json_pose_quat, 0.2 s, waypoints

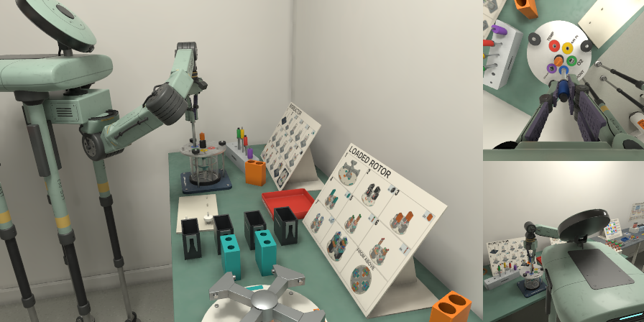R 496 216 281, 0 -1 -100, -51 -86 0, 15. Base. Camera 909 -1120 624, -15 92 -36, 99 15 -3
{"arm": {"position": [0.496, 0.216, 0.281], "rotation": [0.002, 0.965, -0.264, 0.002], "gripper": 0.015}, "base": [0.000, 0.000, 0.000]}

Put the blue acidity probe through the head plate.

{"arm": {"position": [0.496, 0.216, 0.276], "gripper": 0.009}}
